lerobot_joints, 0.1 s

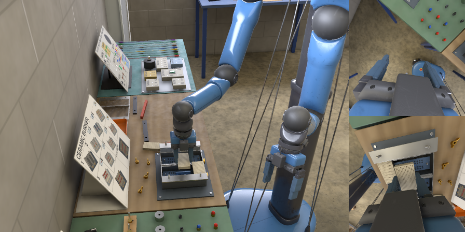R joints -32 26 70 0 -97 -40, 514 55 935, -1 -1 -100, 95 -32 0, 45. L joints 37 -7 134 0 -110 -27, 349 417 1050, 23 18 -96, 18 -97 -14, 94. Torso joints 804. Base. Camera 932 1017 1841, -31 -77 -56, -92 39 -2
{"right_j1.pos": -31.9, "right_j2.pos": 26.1, "right_j3.pos": 70.5, "right_j4.pos": -0.1, "right_j5.pos": -97.1, "right_j6.pos": -39.6, "right_grip.pos": 48, "left_j1.pos": 36.6, "left_j2.pos": -7.0, "left_j3.pos": 133.7, "left_j4.pos": -0.3, "left_j5.pos": -109.6, "left_j6.pos": -27.3, "left_grip.pos": 100, "t1.pos": 804.2, "forward.pos": 0.0, "left.pos": 0.0, "turn_left.pos": 0.0}

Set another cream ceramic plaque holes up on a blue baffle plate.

{"right_j1.pos": -32.3, "right_j2.pos": 26.9, "right_j3.pos": 67.0, "right_j4.pos": 0.0, "right_j5.pos": -93.9, "right_j6.pos": -39.7, "right_grip.pos": 37, "left_j1.pos": 36.6, "left_j2.pos": -7.1, "left_j3.pos": 133.9, "left_j4.pos": -0.2, "left_j5.pos": -109.6, "left_j6.pos": -27.3, "left_grip.pos": 100, "t1.pos": 804.3, "forward.pos": 0.1, "left.pos": 0.0, "turn_left.pos": 0.0}
